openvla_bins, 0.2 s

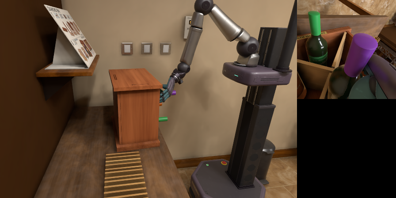R 42 -28 1149, -95 28 13, 18 85 -49, 92, tips 15 -6 124, 21 100 125, 4 101 126, -12 100 122, -27 98 106. Base. Camera 631, 2 -93 -37

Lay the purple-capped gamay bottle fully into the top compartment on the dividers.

128 128 128 156 126 135 244 128 128 128 128 128 128 128 128 128 128 128 128 128 128 128 128 128 128
